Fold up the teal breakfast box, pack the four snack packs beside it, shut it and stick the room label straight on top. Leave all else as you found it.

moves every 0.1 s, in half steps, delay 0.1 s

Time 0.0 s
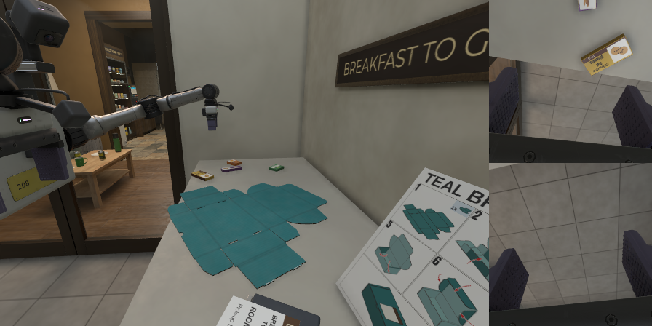C518 R427532319500600500505500400094e361504274 L460545541500600500505500400094e380518546

hold
B505500505
B516500516
B531500531
B545499545
B554497554
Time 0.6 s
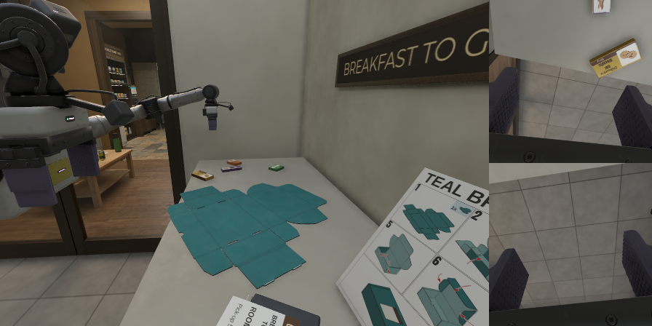C518 R441532327500600500512500401094e374504276 L459546550500600500512500401094e381518549

B556495556
B553493554
B545492547
B533493535
B518496520
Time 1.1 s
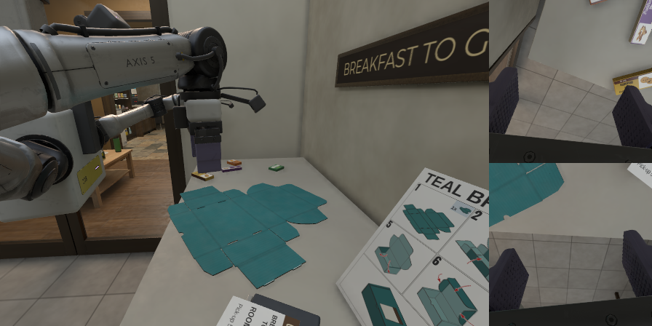C518 R485532352500600500531500405094e429504290 L460545575500600500531500405094e381518559

hold
hold
hold
hold
hold
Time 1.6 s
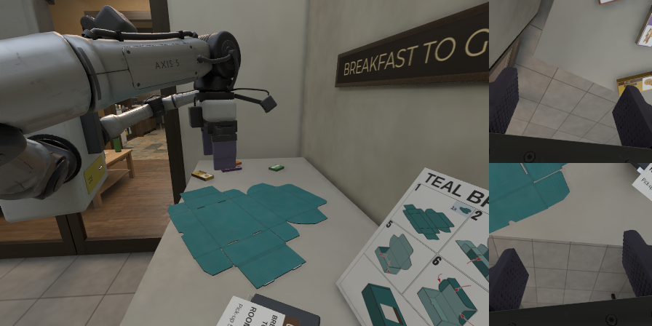C518 R488532355500600500533500406094e438504293 L458546577500600500533500406094e381518560

hold
hold
R530524519500496500460e526506516 L507512458500498500460
R563548537500494500460e547504537 L520522416500496500460
R575560543500494500460e553498547 L524526400500494500460
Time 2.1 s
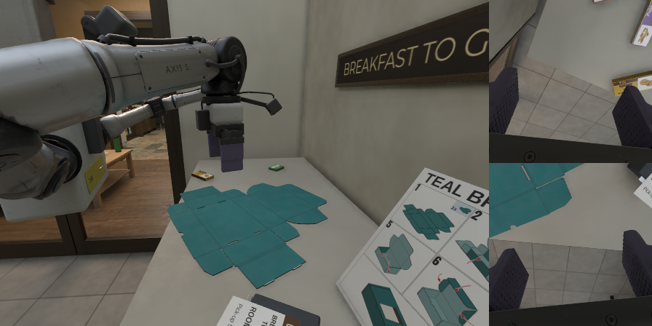C518 R492536358500600500535500406094e440505295 L459547571500600500534500406094e381519560

R575558543500492500500 L522524398500494500500
R573560543500492500500e557512553 L520526398498496500460
R573560543500492498460e557520555 L520526398498496500460
R573560545502494498460e553516559 L522526398500494500460
R575558545500494498460e549512563 L524524400500494500460
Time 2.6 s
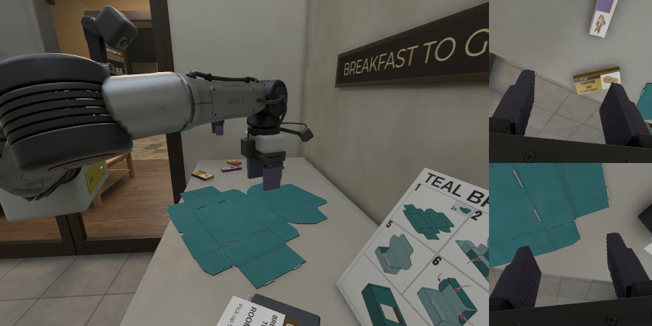C518 R513552370499600500541500409062e455506309 L465554544500600500539500408061e385520559

R575560543500492498460e551520567 L522526400498494500460
R571562543500492498460e547524567 L520526400498496500460
R565568539500492498460e543528567 L520526400500496500461
R561574535500490500466e539536565 L522526400500494500500
R549584529500492500500e533544555 L522526400498494500500
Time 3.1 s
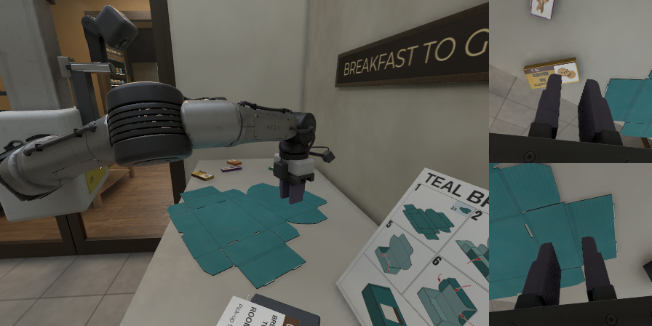C518 R532569381499600500548500412020e469512327 L471561517500600501544501410016e396520553

R536592521500494498500e527548541 L522526400498496500500
R518600510500494498500e518550522 L520528400500496500500
R506596502502492498500e514548510 L520532400500494500500
R500560498e506526502 L520542406498494500500
R500520498e502506500 L518552416500494500500
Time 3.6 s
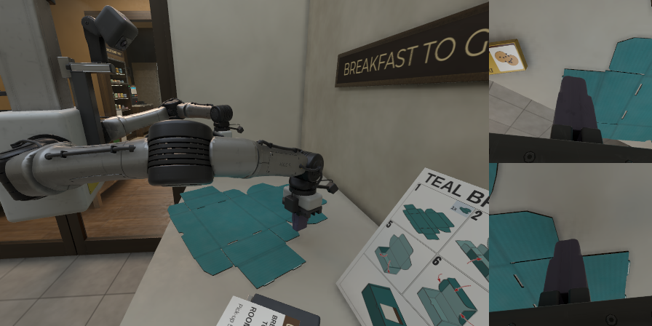C518 R538593385499600500554500416000e475525337 L477569489500600500548500412000e411522541

L515570436500494498500
L511588456500494498500
L502600478500494500500e518548486
L500596494498496500500e510546494
L500558502
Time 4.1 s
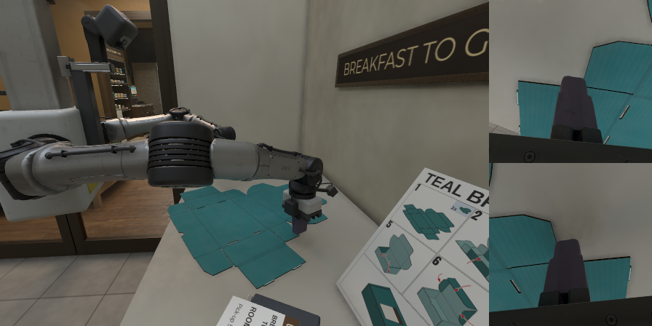C518 R538594384500600500554500416000e475525337 L479592476499600500553501415000e421531532

L500520502
hold
hold
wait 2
R481504530 L504504500
R463506557 L506512498
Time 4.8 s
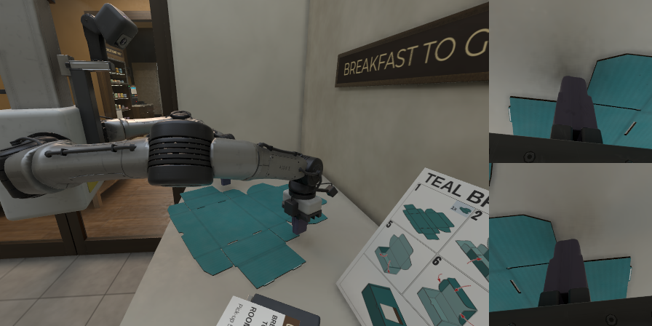C518 R538594385500600500554500416000e475525337 L479597477500600500553500415000e422535532

R457506569 L504522498
R457506567500502500500e505488528 L500528500
R457508565e505488530 L500526500
R457506565e505492530 L500518500
R459508565e505496532 L500510500
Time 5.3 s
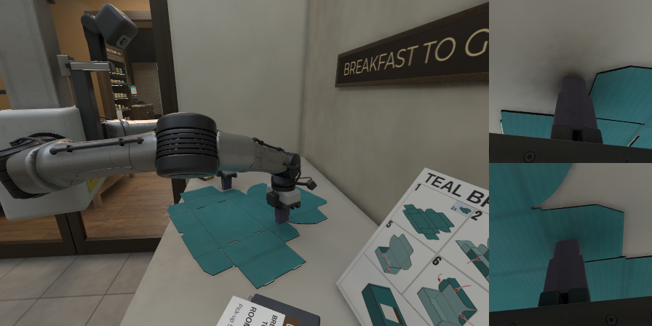C518 R527596401500600500553500415000e477523343 L480602476500600500553500415000e422538531

R463510557e505498532
R475518534
R492526510
R500526500
R500518498
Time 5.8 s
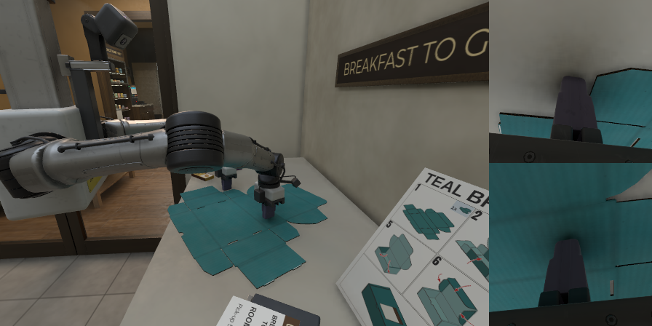C518 R519600413500600500553500415000e478523350 L480602476500600500553500415000e423539531

hold
R500508498
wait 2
R500512498 L502506494
R500514498 L506502490500502500500
R498518500 L506502486
